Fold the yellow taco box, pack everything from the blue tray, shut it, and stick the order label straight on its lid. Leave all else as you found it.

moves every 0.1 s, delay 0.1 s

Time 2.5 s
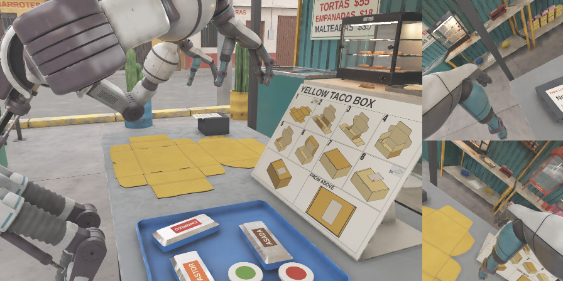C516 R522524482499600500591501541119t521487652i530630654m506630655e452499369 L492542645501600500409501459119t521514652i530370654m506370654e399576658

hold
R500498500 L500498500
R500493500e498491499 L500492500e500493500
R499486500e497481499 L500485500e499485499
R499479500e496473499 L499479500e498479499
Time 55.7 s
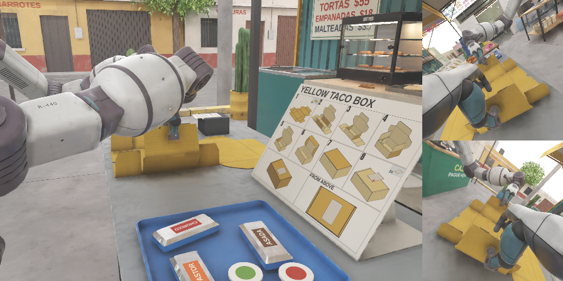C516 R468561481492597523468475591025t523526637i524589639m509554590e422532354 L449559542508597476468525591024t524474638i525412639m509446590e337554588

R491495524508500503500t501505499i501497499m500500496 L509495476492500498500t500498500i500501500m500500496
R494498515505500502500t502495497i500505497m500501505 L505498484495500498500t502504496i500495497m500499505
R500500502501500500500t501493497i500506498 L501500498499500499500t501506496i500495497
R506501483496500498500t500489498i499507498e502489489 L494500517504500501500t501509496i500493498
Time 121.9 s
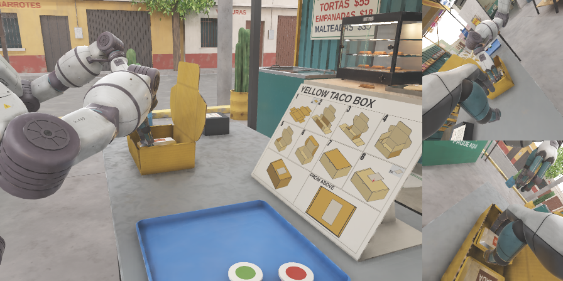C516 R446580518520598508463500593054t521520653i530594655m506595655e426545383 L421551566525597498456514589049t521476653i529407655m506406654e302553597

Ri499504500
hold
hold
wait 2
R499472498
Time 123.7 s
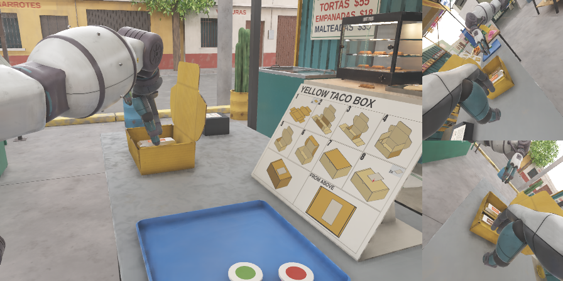C516 R462558459521598505478500598068t521514653i530602655m506602654e412519332 L421551566525597497456514589049t521476653i529407655m506406654e302554597

R528506440500500500500e480472470
R529506440
R529506440499499500500
R528507441
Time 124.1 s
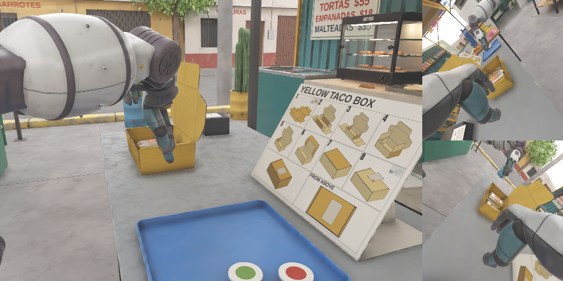C516 R475560432520598505479499598068t521514653i530602655m506602654e403508318 L421551566525597497456514589049t521476653i529407655m506406654e302554597

R529507441
R529507440499499500500
R529506440e494489493
R529507441e497492496
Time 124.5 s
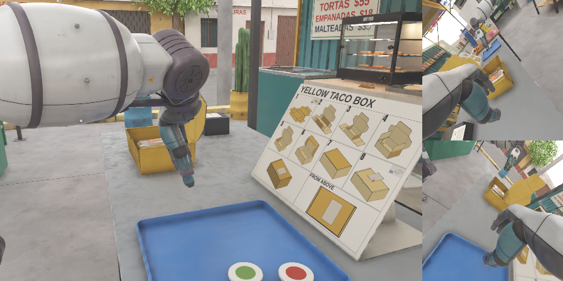C516 R487563406520598506477499597068t521514653i530602655m506602654e397501312 L421551566525597498456514589049t521476653i529407655m506406654e302554597

R529507441499500500500e500497499
R528507440499499500500e502502502
R529506440e507505506
R529507440e511507509
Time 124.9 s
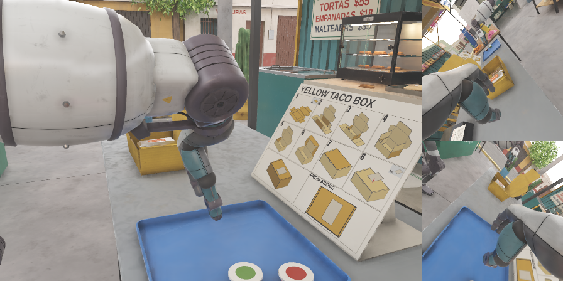C516 R500566379520598506475499597068t521514653i530602655m506602654e397500311 L421551566525597498456514589049t521476653i529407655m506406654e302554597

R526508445498499500500
R516505467
hold
R500500501
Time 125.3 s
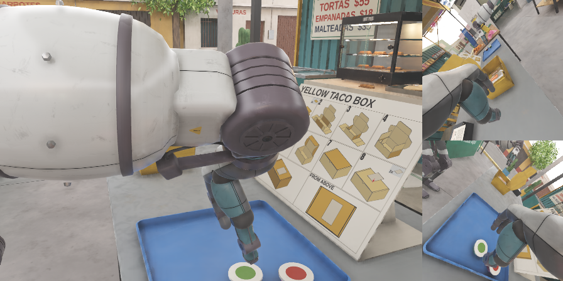C516 R510568357520598507474498597068t521513653i530602655m506602654e401503315 L421551566525597498456513589049t521476653i529407655m506406654e302554597

R499499501499501500500
hold
R501503500
R503516501
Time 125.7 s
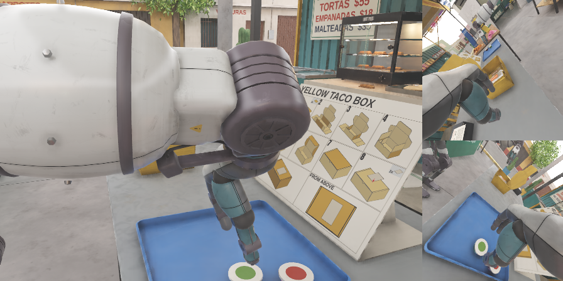C516 R510568357520598506475500597068t521513653i530602655m506602654e401503315 L421551566525597498456514589049t521476653i529407655m506406654e302554597

R503530503
R503535503
R502532501
R500525500
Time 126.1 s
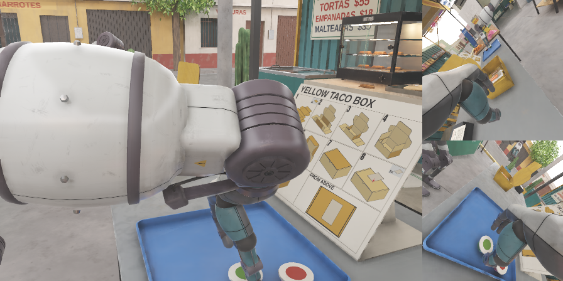C516 R511579358520598506475500597068t521513653i530602655m506602654e403508318 L421551566525597498456514589049t521476653i529407655m506406654e302554597

R499518500
R500509500
hold
hold
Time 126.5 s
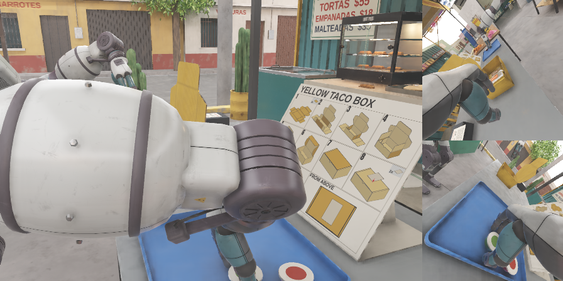C516 R511587358520598506475500597068t521513653i530602655m506602654e404512320 L421551566525597498456514589049t521476653i529407655m506406654e302554597

Rt500503500i500498500m500498500
Rt500506500i500495500m500495500
Rt500509500i500492500m500492500
Rt500511500i500490500m500490500
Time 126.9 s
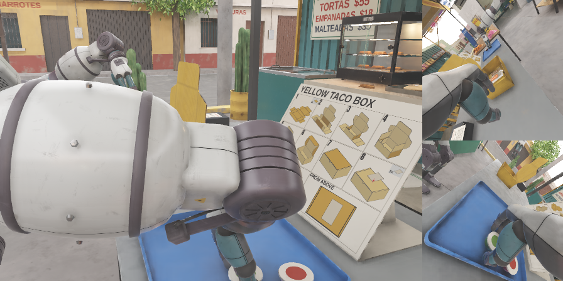C516 R511587358520598505475500597062t521517653i530599655m506599654e403512320 L421551566525597498456514589049t521476653i529407655m506406654e302554597

Rt500511500i500489500m500489500
Rt500508500i500495500m500495500
Rt500496500i500495500m500501500
Rt500501499i500498499m500498499
